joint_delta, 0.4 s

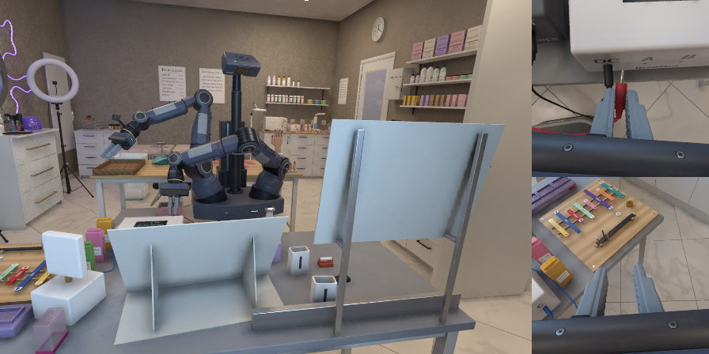R joints 48 -33 -28 120 22 28 125, 149 -582 306, 53 -59 -61, -74 -67 0, 27. L joints -50 77 44 74 97 -75 101, 304 -323 93, 48 -11 -87, -22 -98 0, 11. Torso joints 481. Base. Camera 1492 -287 545, -93 28 -25, 28 96 4

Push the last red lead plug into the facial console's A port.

R500499500500500501500500 L427602477335509474531489 B500500500
